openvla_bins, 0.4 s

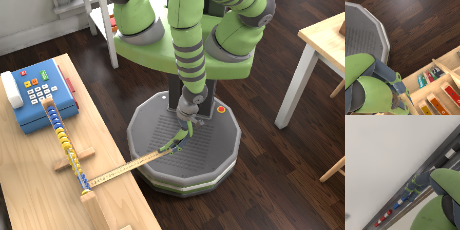R -517 -268 797, 39 78 -49, -87 48 8, 118, tips 15 -28 141, 23 110 144, 6 110 144. L -32 119 1130, -71 67 21, -50 -28 -82, 3, tips 15 -33 147, 24 -50 143, 6 -52 144. Camera 977, 0 -61 -79

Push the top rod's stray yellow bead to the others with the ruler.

128 128 128 128 128 128 255 128 128 128 128 128 128 128 128 128 148 105 77 133 127 129 0 128 128 128 128 128 128 128 128 128
